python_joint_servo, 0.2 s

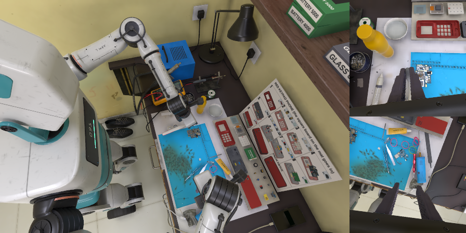R joints 102 54 -88 103 100 -100 40, 447 -268 210, 0 0 -100, 17 -99 0, 45. L joints 106 16 -124 97 77 -60 97, 539 86 59, 38 7 -92, 18 -98 0, 11. Torso joints 305. Base. Camera 333 -268 898, 13 43 -89, 97 -26 2
right.servo_j([1.788, 0.947, -1.530, 1.799, 1.749, -1.751, 0.700])
right.gripper.move(0.045)
left.servo_j([1.858, 0.288, -2.160, 1.702, 1.350, -1.046, 1.685])
left.gripper.move(0.011)
torso.move(0.305)
base.move(0.000, 0.000, 0.000)

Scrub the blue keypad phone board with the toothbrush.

left.servo_j([1.828, 0.235, -2.149, 1.669, 1.341, -1.055, 1.714])
left.gripper.move(0.000)
